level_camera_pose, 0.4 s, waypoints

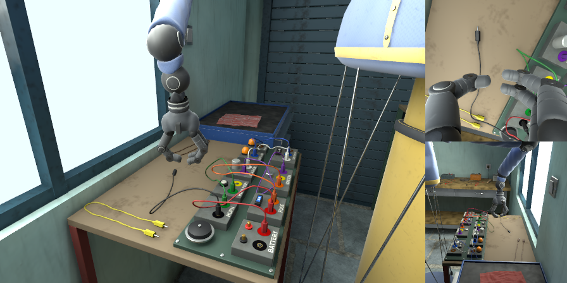R -87 350 737, 5 99 14, 100 -4 -4, 18, tips 0 -21 159, 15 20 160, -15 19 160. Base. Camera 453, 0 36 93, 100 -1 0
R478587434505599514600496496018t500500500i500500500m500500500 B500500500

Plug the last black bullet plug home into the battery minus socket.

R468595450506583555597482517018t500499500
